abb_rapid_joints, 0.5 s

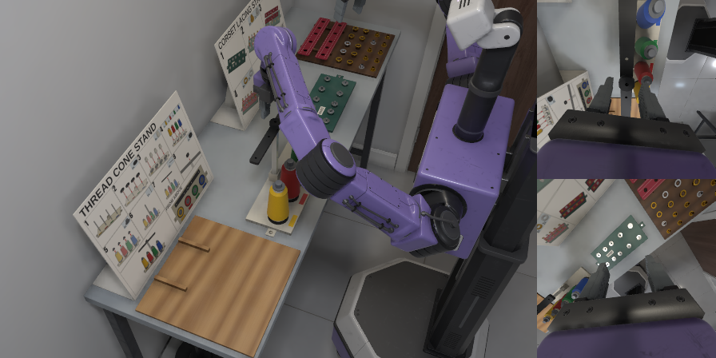R joints 148 62 69 96 -9 -149 -58, 445 -360 310, 15 -9 -99, -49 -87 0, 64. L joints 131 20 73 79 87 119 -85, 498 63 245, 0 0 -100, -99 17 0, 46. Torso joints 584. Base. Camera 124 988 1131, 26 -61 -75, -92 -39 0
T_ROB_R: MoveAbsJ [147.5,62.4,69.0,95.7,-9.0,-149.2,-57.7], vmax, fine, tool0;
T_ROB_R: g_MoveTo 64.1;
T_ROB_L: MoveAbsJ [130.6,20.4,73.4,78.9,86.6,119.4,-85.4], vmax, fine, tool0;
T_ROB_L: g_MoveTo 45.6;
Set_torso [584.3];
Set_base [0.0,0.0,0.0];

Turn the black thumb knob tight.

T_ROB_L: MoveAbsJ [139.6,25.7,78.2,90.2,90.1,125.9,-80.1], vmax, fine, tool0;
T_ROB_L: g_MoveTo 58.6;
